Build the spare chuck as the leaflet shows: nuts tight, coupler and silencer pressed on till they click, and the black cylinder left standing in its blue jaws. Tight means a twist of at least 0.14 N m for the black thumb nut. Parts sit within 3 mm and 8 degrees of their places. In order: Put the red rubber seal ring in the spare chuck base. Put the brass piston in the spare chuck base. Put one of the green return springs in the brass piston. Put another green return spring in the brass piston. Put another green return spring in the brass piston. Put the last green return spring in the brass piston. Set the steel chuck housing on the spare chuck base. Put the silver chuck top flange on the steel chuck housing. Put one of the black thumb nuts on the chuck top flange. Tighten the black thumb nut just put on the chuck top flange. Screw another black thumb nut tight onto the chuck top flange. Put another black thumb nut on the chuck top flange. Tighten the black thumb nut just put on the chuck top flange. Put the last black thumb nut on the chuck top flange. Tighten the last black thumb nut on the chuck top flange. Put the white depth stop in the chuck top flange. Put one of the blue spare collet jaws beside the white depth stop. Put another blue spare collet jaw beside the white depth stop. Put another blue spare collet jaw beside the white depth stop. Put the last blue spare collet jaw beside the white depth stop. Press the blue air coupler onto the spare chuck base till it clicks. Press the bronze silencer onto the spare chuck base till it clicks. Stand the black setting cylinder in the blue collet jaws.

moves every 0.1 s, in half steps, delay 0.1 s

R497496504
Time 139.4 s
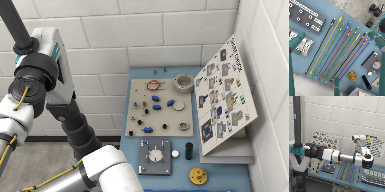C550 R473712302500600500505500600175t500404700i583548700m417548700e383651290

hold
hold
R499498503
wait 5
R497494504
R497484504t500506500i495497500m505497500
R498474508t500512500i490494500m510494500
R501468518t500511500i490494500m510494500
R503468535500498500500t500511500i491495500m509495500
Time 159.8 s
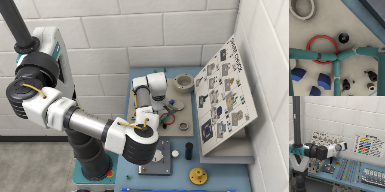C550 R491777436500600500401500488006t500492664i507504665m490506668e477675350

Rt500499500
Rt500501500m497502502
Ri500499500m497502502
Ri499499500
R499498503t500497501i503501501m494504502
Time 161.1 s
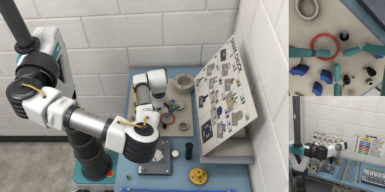C550 R492773437500600500401500488032t500478667i519511667m480512668e478673350

R496504502t500503500i498499500m502498500
R496512502t500505500i496498500m504497500
R496518502t500505500i496498500m504497500
R499520503t500501500i499499500m502500500
R499516503t500503498i496498498m504498498
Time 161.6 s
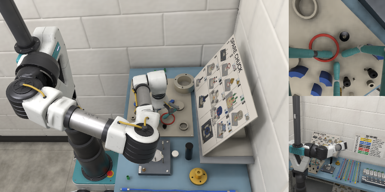C550 R491775437500600500401500488023t500483667i516509667m484509668e478674350

R499514503t500501500i499499500m501499500
Rt500503499i497498499m504498498
Rt500499501i500500501m499501501
Rt500498502m499501501
Ri501501501
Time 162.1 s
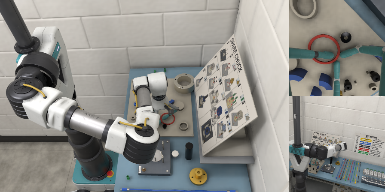C550 R492777437500600500401500488018t500485666i513508667m487508667e477676351

Rt500498503i501501501
Rt500497503
Rt500503502i496498501m504498501
Rt500504501
Rt500504501i496497500m504497500
R496504500t500504501i496497500m504497500
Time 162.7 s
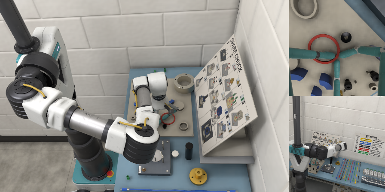C550 R492777437500600500401500488011t500489667i510506668m490506668e477676351

Rt500504501i496497500m504497500
Rt500500501i499500500m501500500
Rt500501499i498499498m503499498
Rt500502498i496497497m505497497
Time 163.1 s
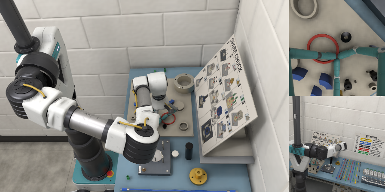C550 R492777437500600500401500488005t500491667i508505668m492505668e477676351

Rm504497497e493514492
Rt500503499e484544488
Rm503497498e474570482
Re467586481
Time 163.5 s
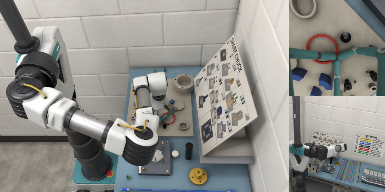C550 R492777437500600500401500488003t500492666i506504667m494504666e477678350

Re463590486
R498502501e460592490
Re457592496
Re455590502
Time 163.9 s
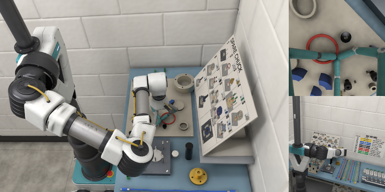C550 R492777437500600501401500488003t500492666i506504667m494504666e471692348

R498500501e462572502
R498494501e476542502
R498488501
R498482501
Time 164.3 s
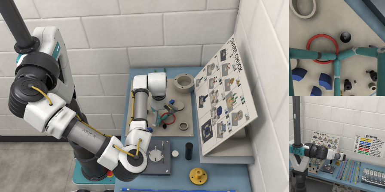C550 R492777437499600500401499488003t500492666i506504667m494504667e465704349

R496474502i498497498m501496498
R496466502
R492456502502494499500
R483442502502486499500
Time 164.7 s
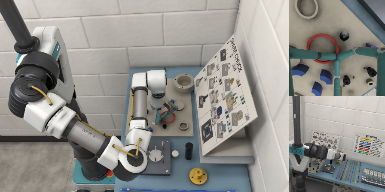C550 R491774437500600500401500488003t500492666i506504667m494504667e466704349

R471434502501472497500
R462430502502458495500
R456436503503446494500
R455440502503442494500
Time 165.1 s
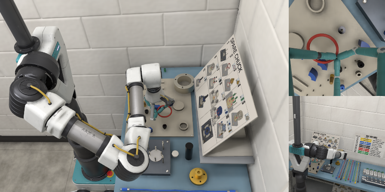C550 R487762437502600502404502471003t500492666i506504667m494504667e467699347

R454446503503442494500
R456450503502448495500
R461458503500458496500
R470464503500470496500
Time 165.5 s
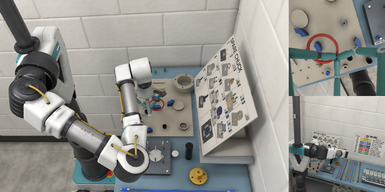C550 R480754437505600505419507442003t500492666i506504667m494504667e468694344

R481476494501482497500
R497486481
R512492459t500504498i499497499m500496499
R526496436
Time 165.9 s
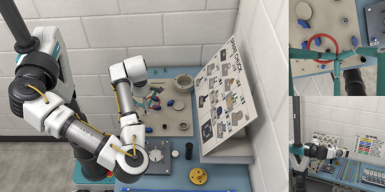C550 R478750435506600506426508434003t500492666i506504667m494504667e468691342

R534498411
R537498389
R532498375t500505498i498496498m501496499
R523498367t500506497i498495497m502495498
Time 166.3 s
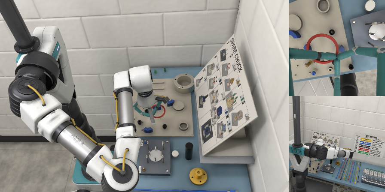C550 R483750423506600506426508434003t500492666i506504667m494504667e461688329

R505498367
R486498369i496494497m503494497
R473498387
R469500414498500501500
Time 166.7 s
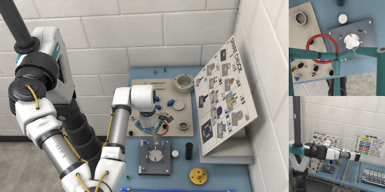C550 R484750397506600506426509434002t500492666i506504667m494504667e446682311

R474502439
R479504457e439520472
R482508462e438540479
R484518470e446538484
